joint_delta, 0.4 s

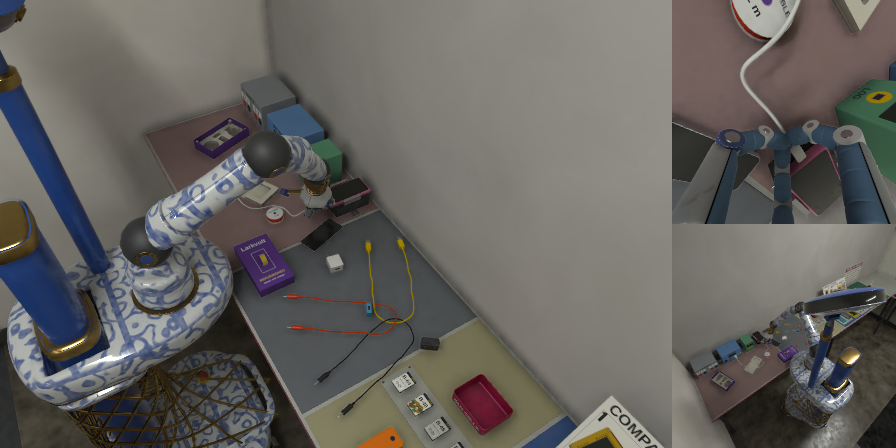R joints 20 52 36 104 -19 21 -12, 554 150 33, 15 36 -92, 83 46 32, 0, tips 0 -2 133, 11 5 133, -9 3 132. Torso joints 551. Base. Camera 18 -869 1180, 35 59 -73, 86 -51 0

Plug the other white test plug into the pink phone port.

R496511499473499510498500t500513492i486493489m512495491 B500500499
